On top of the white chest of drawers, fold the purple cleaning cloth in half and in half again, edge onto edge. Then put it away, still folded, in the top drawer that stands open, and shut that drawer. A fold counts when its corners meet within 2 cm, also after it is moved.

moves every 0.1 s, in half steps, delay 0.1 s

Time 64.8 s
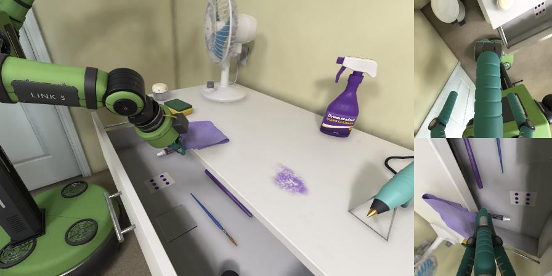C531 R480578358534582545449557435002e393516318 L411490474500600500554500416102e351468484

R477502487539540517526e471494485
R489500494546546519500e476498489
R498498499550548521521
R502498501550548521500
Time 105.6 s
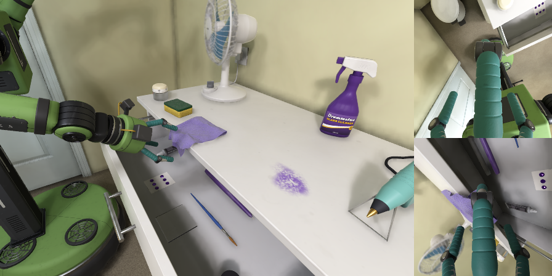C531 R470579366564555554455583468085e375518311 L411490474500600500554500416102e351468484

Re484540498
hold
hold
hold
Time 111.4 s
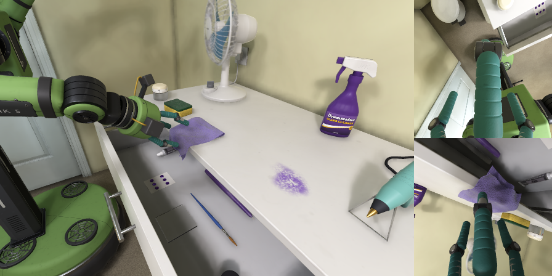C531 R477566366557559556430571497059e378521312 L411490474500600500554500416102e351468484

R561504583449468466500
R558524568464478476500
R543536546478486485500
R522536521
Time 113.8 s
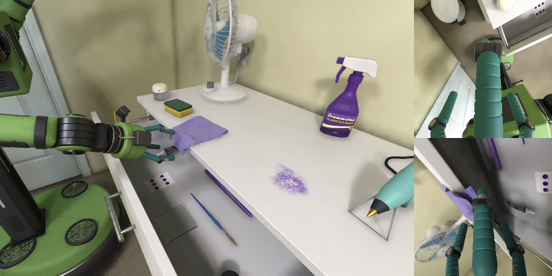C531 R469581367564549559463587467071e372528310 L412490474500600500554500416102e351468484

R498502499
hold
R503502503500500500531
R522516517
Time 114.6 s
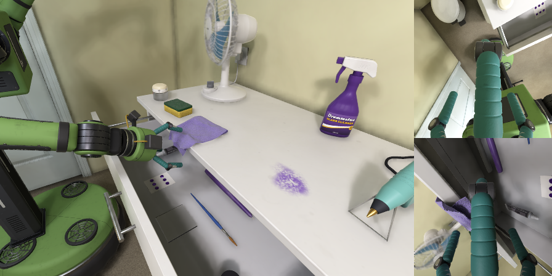C531 R476586372564550559463587467102e379530312 L411490474500600500554500416102e351468484

R539500534498500499484
R516490514
R492480493500500500468
R473476475
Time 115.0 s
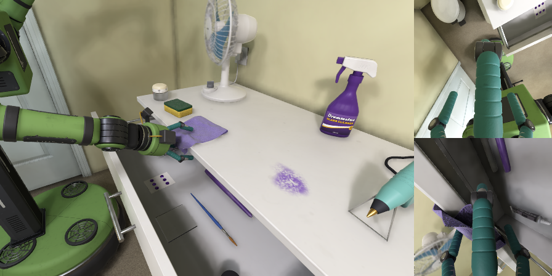C531 R481586377564550559464587466080e388529316 L412490474500600500554500416102e351468484

R466472470500500500490
R472474477500500500482
R483476487
R493484495500500500497
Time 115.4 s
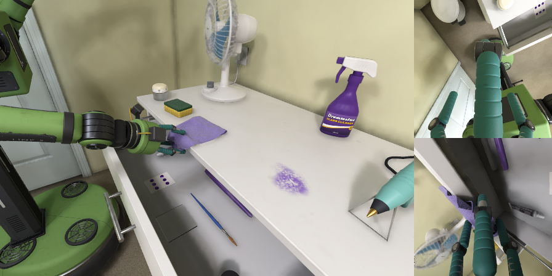C531 R476581373564550559463587466050e381527313 L411490474500600500554500416102e351468484

R498492499500500500490
R500498500500500500504
R500500500500500500510
hold
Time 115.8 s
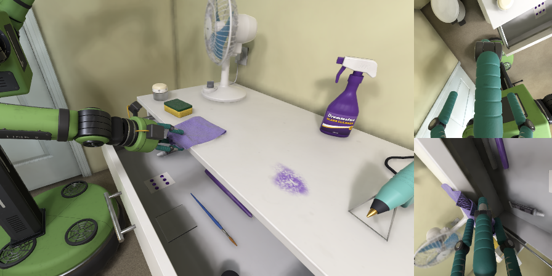C531 R476580373564550559463587466046e380526312 L411490474500600500554500416102e351468484

hold
hold
hold
R500494500500500500482
R501488498500500500465
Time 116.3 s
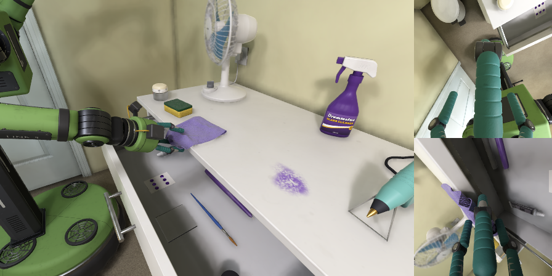C531 R476580373564550559463587466050e380526312 L411490474500600500554500416102e351468484

R501484498
R501486498500500500492
R501488503500500500492
R503490503
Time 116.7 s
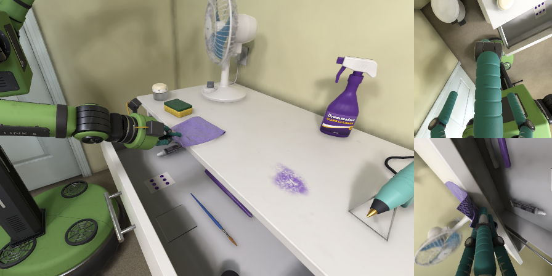C531 R476577372564550559463587466006e379525312 L411490474500600500554500416102e351468484

R503492503
R503492503
R503482503
R507472505
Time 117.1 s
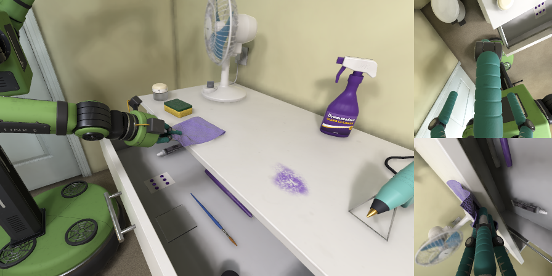C531 R476576373564550559463587466006e380525312 L411490474500600500554500416102e351468484

R505476504
hold
hold
hold
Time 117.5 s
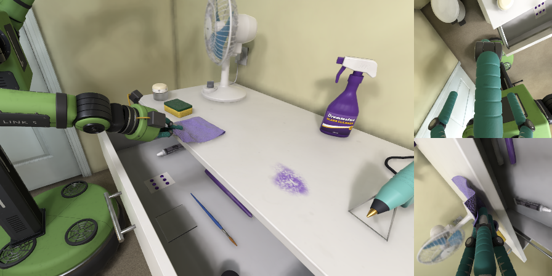C531 R477572373564550559463587466006e380523312 L411490474500600500554500416102e351468484

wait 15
R512476507493502508500
R525452518487504517500
R540430530481506523500e556468523
R548430533478508526500
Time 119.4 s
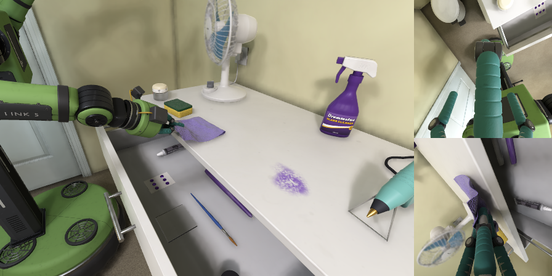C531 R479569374562554557460584464006e382520313 L411490474500600500554500416102e351468484

R558426534478512526500
R565428537477512528500
R574438547477512528500
R581452552479512528500
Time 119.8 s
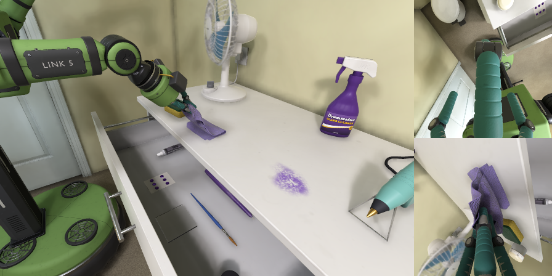C531 R488556380555570545446571456006e396519320 L411490474500600500554500416102e352468484

R583472557480512525500
R582488554485510518500e597496617
R573508551492508510500e569496596
R564526541498506499500e544500565
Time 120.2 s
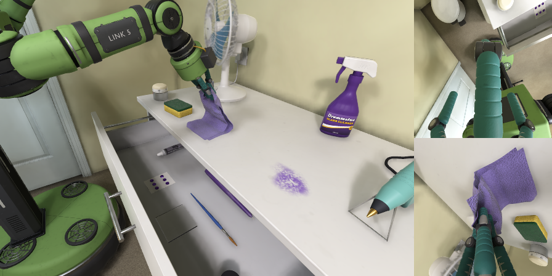C531 R502550389546583533432556453006e416521338 L412490474500600500554500416102e351468484

R551538534503506493500
R542538524503504491500
R527528514503504493500
R512514507
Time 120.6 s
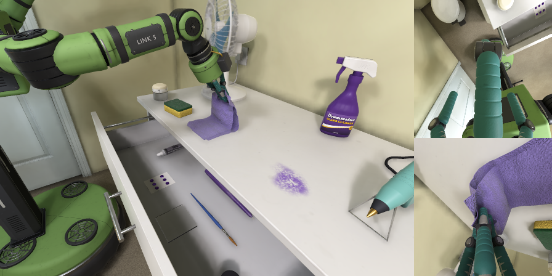C531 R512555396548582531431557455006e423522348 L411490474500600500554500416102e351467484

hold
hold
hold
hold
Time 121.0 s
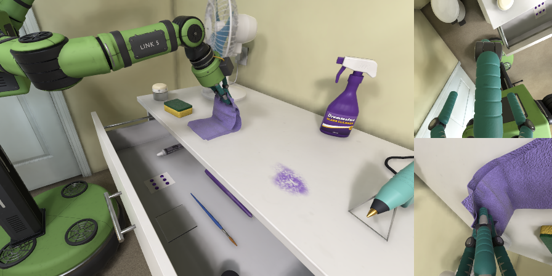C531 R514556397550581531432559456006e423522349 L411490474500600500554500416102e351467484

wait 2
R477504487503498499500
R455512472503496497500
R438522460507494494500
R436530459508492490500
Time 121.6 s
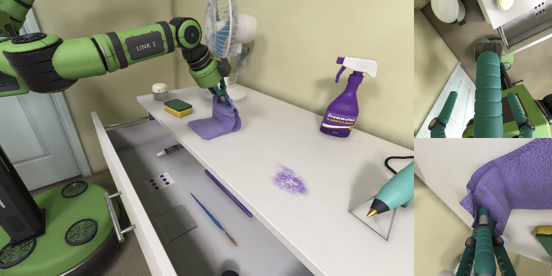C531 R511557395550580532433560456006e421523345 L412490474500600500554500416102e351468484

R441538463511492487500
R449544470513490483500
R458546476513490481500
R465544479516490480500
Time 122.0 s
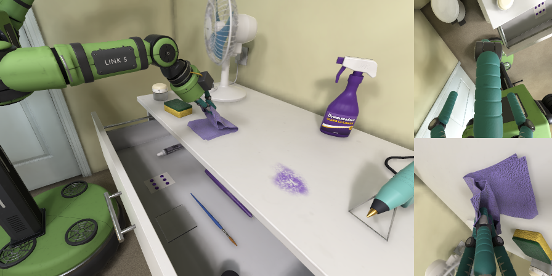C531 R500563389554574539440567457006e409523330 L411490474500600500554500416102e351468484

R472542483516490480500
R481536487516492480500
R490524492511494487500
hold
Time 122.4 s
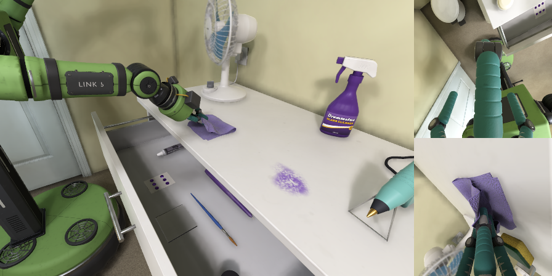C531 R495571386560563549451577460006e401521323 L411490474500600500554500416102e351468484

hold
hold
hold
R500498500500500500516
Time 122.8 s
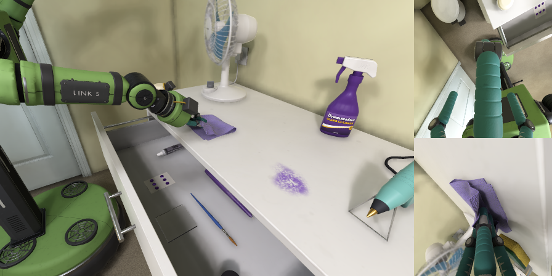C531 R494572385561560551453580461006e400521323 L411490474500600500554500416102e351468484

R500496500500502500536
R501492503499504502500
R505490504497506501540
R508490507497506501500
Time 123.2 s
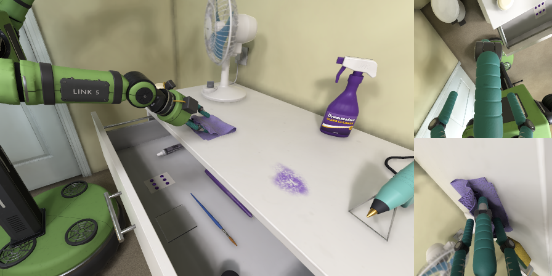C531 R495571385562561550453579462046e400521322 L411490474500600500554500416102e351468484

R508492507499504502520
R508492507
R507494505499500502506
R500498500497500503500
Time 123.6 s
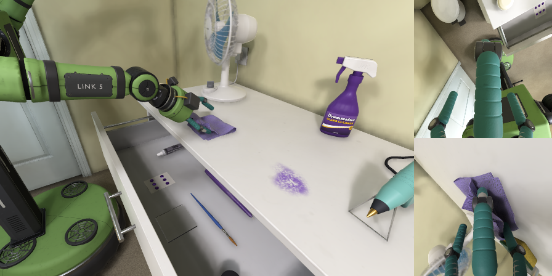C531 R496570386562562548451579463076e401521323 L411490474500600500554500416102e351467484

R489500494494502504500
R478500485493502508500
R471498481493502508500
R464498476495502509500
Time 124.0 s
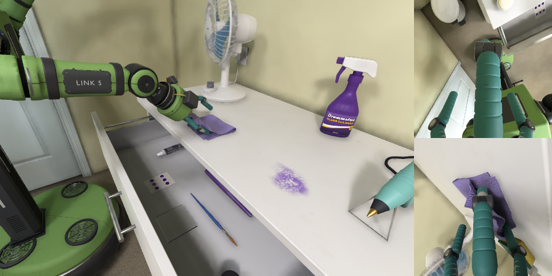C531 R494570385560565546448576460076e401521323 L411490474500600500554500416102e351468484

R460498475
R457494473499502504500
R457490473e460488475
R468490482
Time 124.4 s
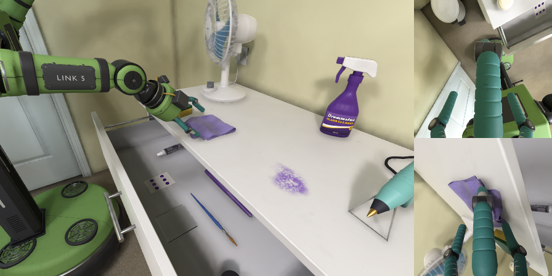C531 R487569381559568544445573460076e396518320 L411490474500600500554500416102e351468484

hold
R496500499
hold
hold
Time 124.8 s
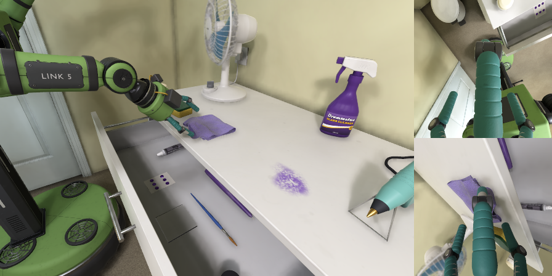C531 R484568379559568544445573460076e392517317 L411490474500600500554500416102e351468484

R506492502504512506497
R510484508508526512495
R515480512511538517500
R516480514511542517500
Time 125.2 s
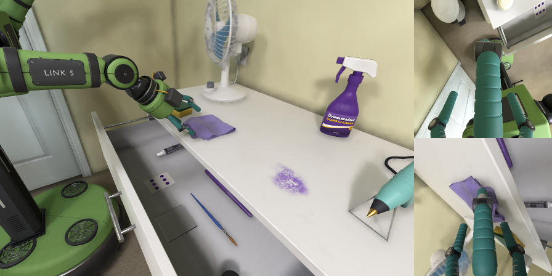C531 R485567379559569542441572464071e393517318 L411490474500600500554500416102e351468484

R518486515505542515500
R518492515500542513500
R518504515492540510500
R516516514489536507500
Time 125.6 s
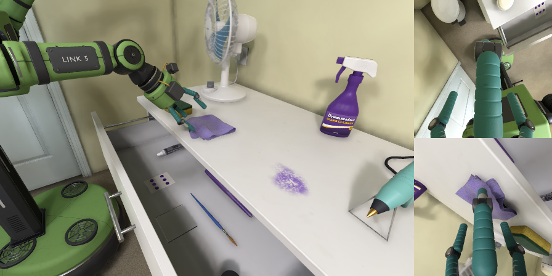C531 R488564382562574527427567486071e398519321 L411490474500600500554500416102e351468484

R511530511490524505500
R506538507493512502500
R502536501496504500500
R500528500
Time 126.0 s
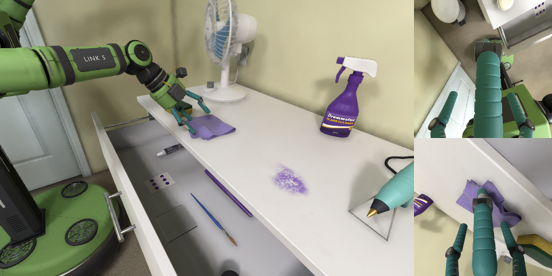C531 R490569384563577514424564492071e405522326 L411490474500600500554500416102e351468484

R500518500498500499500
R500516500498498499505
R504512500498492499500
R510508497498486499511
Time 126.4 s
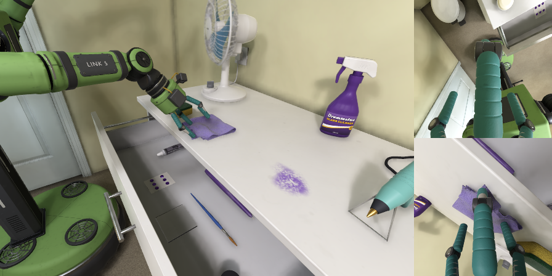C531 R490572384563576514424565491075e405523326 L411490474500600500554500416102e351468484

R512508496499482502500
R517506496499480502507
R516506497499480502500
R516504497500480500504
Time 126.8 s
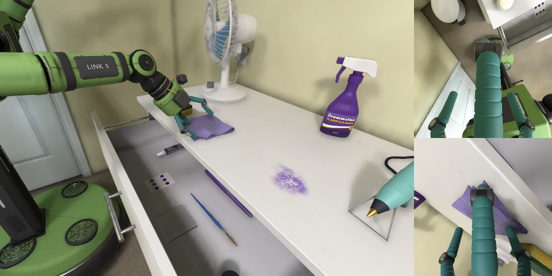C531 R492572383561577519425564483090e405523326 L411490474500600500554500416102e351468484

R515504499500480500500
R515504501500482500500
R510504502498488499500
R506504500
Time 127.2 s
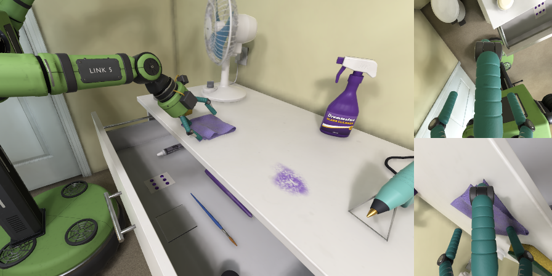C531 R494573384559577526427564475094e405523327 L411490474500600500554500416102e351468484

hold
R503504499500498500500
hold
hold
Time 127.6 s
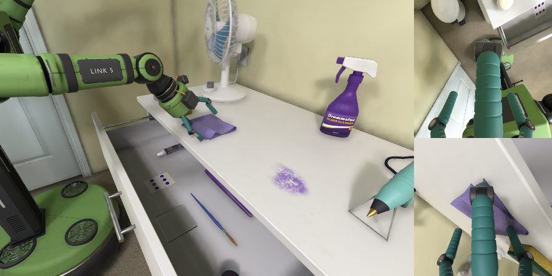C531 R495573384558577527428564473094e406523327 L411490474500600500554500416102e351468484

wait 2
R502504501500496500500
R504504501500490500500
R505504504500486500500
R506504507498484499500
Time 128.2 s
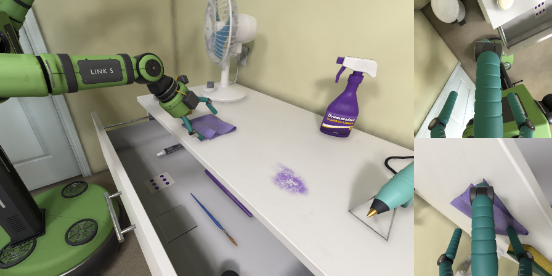C531 R495573384558577528429564472094e406523327 L411490474500600500554500416102e351468484

R506502507498484499500
R504502506498484499500
hold
R501504503499494497500
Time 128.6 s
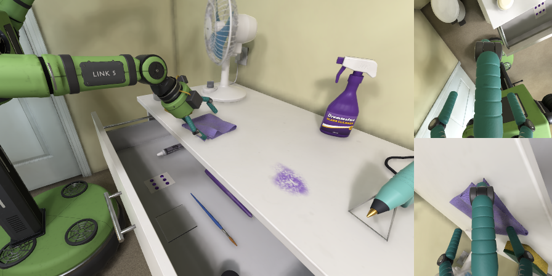C531 R496573385555577532431564466094e406523327 L411490474500600500554500416102e351468484

R502504501
hold
hold
R501498498
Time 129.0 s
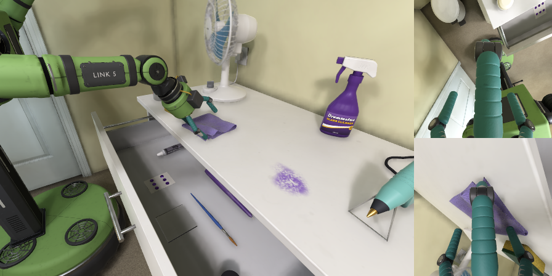C531 R496572385555576534433565463094e406523327 L411490474500600500554500416102e351468484

R499488497497498501500
R493468491483492506500
R489448485464484510495
R497450480448476515500
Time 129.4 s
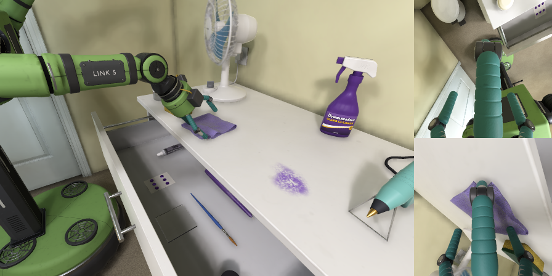C531 R496572385554577534433564462094e406523328 L411490474500600500554500416102e351468484

R511470476439472516491
R525492477435470519500
R534504477434468518496
R538506478434468518500e563492590
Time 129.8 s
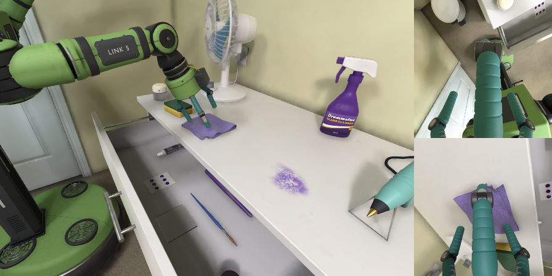C531 R496564381543590512437539433085e414524336 L411490474500600500554500416102e351468484

R536506477434470518495
R538504478434470518500
R536504479436472517500
R527502485455480511500
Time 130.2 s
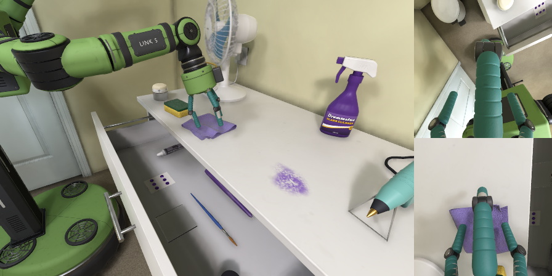C531 R503565377532593483449502414075e424522352 L411490474500600500554500416102e351468484

hold
hold
hold
hold
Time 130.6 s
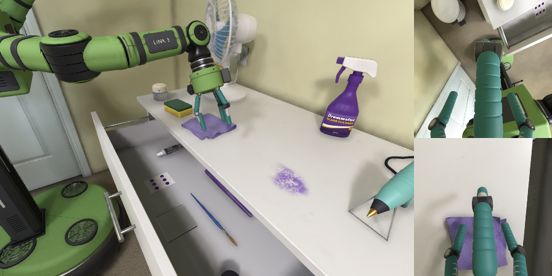C531 R506566375530590468457483411075e428522360 L412490474500600500554500416102e351468484

hold
hold
R500502500
R500504500
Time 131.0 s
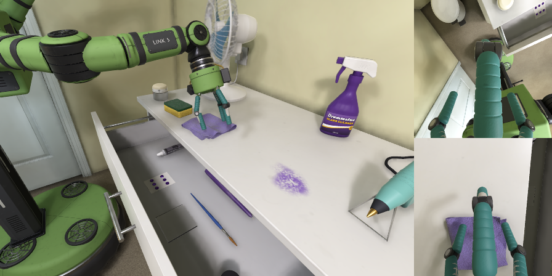C531 R506566375530590468457483411075e428522360 L411490474500600500554500416102e351468484

hold
hold
hold
hold
R497494509521504495500
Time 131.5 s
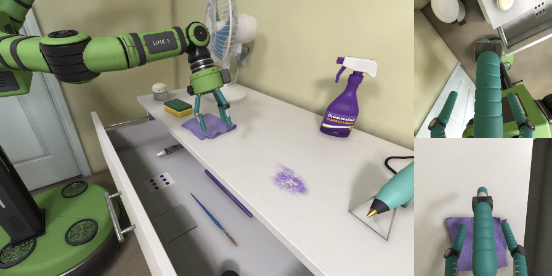C531 R506566375530590468457483411075e428522360 L411490474500600500554500416102e351468484

R491488518543510493500
R488486526562516489500
R486488531566518488496
R487494534566518488500
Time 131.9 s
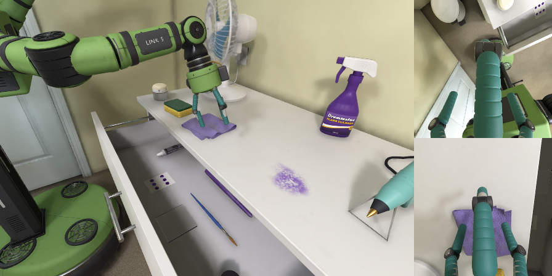C531 R505565378533594489451507413074e425522354 L411490474500600500554500416102e351468484

R489496536566516488496
R488500538566516488500
R486500537566516488497
R486502537566518488500
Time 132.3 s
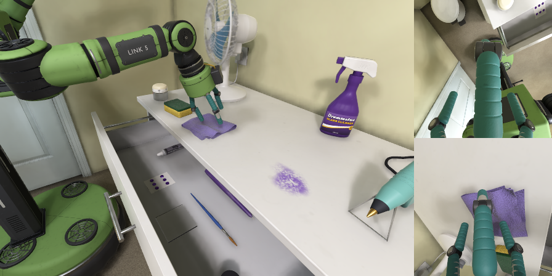C531 R503564384540589521445542428064e419524342 L411490474500600500554500416102e351468484

R487502534562516489500
R491502524544512491500
R495500513
R499500504507500498500
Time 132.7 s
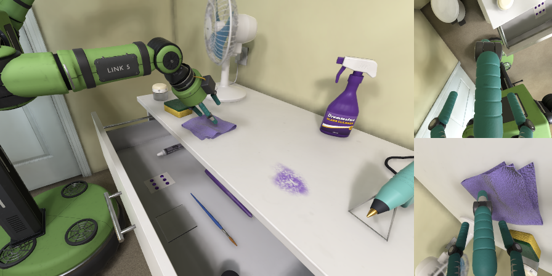C531 R501564390549575545443566452064e411525332 L411490474500600500554500416102e351468484

hold
hold
hold
R501518503498492499500
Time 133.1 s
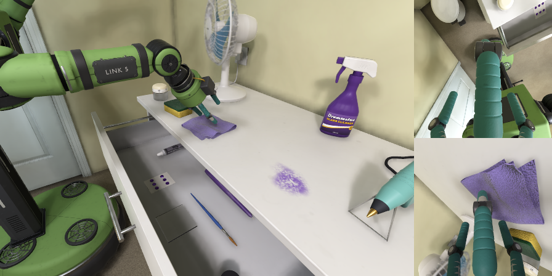C531 R501564390549574546443567452064e411525332 L411490474500600500554500416102e351468484

R502534505495486496500
R502542505495486496500
R503534503
R502524501
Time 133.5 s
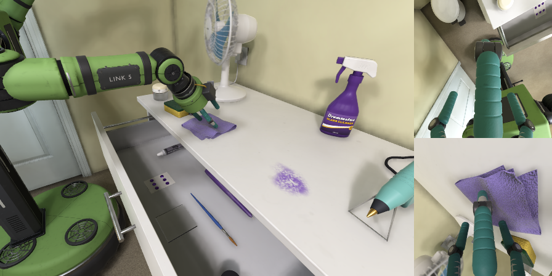C531 R501569391547574547448567447064e411526332 L411490474500600500554500416102e351468484

R497520497
R486514491500504500500
R475508482500508500500
R465506474499512502500
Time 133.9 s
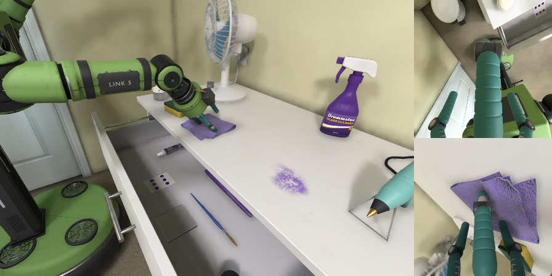C531 R501572390547574548448567447064e411527332 L411490474500600500554500416102e351468484

R459506472499514502500
R461506473499512502500
R463506473499512502500
R468506477499510502500
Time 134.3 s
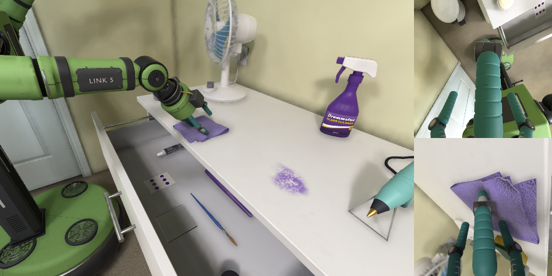C531 R494572386551574544444567452064e405523326 L411490474500600500554500416102e351468484

R473506481499508502500
R483498489
R488490491502502501500
R477474483507500494500
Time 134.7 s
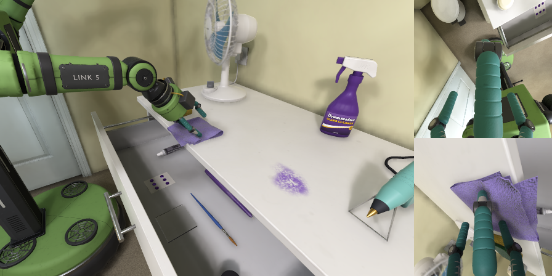C531 R490572383553574541442567454064e401520323 L411490474500600500554500416102e351468484

R458462469512496485500e439464462
R434472454516492480500e411454452
R423492450521490478500e400466452
R425522450521492478500
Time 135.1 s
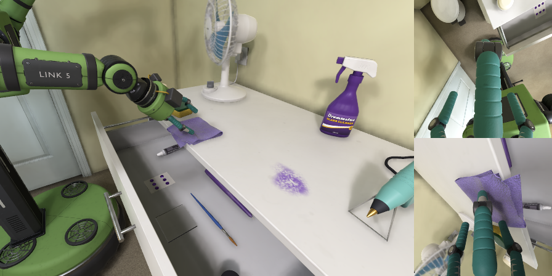C531 R482567377557567547449574457064e392515317 L411490474500600500554500416102e352468484

R438542455521494478500
R458562469516494480500
R477568483512494485500
R489554496
